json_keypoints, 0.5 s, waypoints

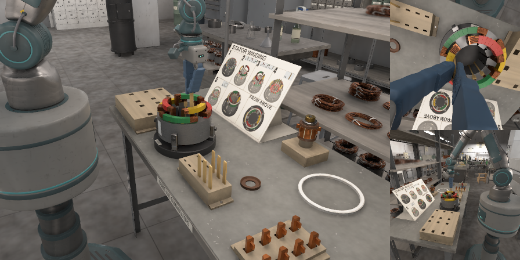R 391 -297 219, 1 2 -100, 33 94 2, 3. Base. Camera -292 -941 567, 65 60 -46, 68 -74 0
{"arm": {"points": [389.6, -299.1, 339.5, 386.8, -307.8, 219.3, 394.5, -286.2, 219.7]}, "base": [0.0, 0.0, 0.000]}

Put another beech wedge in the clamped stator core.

{"arm": {"points": [390.2, -298.1, 331.9, 387.9, -305.7, 211.8, 394.6, -286.9, 212.1]}, "base": [0.1, 0.3, 0.000]}
